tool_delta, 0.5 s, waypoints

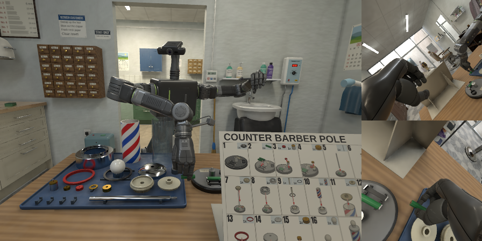R 33 327 572, 2 97 23, 4 22 -97, 1, tips 16 36 124, 17 59 125, 7 45 63, -10 43 56, -22 42 51. L 389 32 941, -23 71 -66, 36 69 63, 16, tips 15 -31 124, 21 -62 125, 4 -62 126, -12 -62 122, -28 -65 109. Base. Camera 397, 0 22 98, 100 -2 0

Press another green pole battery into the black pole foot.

R604489517515500500499t502516494i502484493m500500500r500500500l500500500 L499501500500500500501t500500500i500499500m500500500r500500500l500500500 B500500500
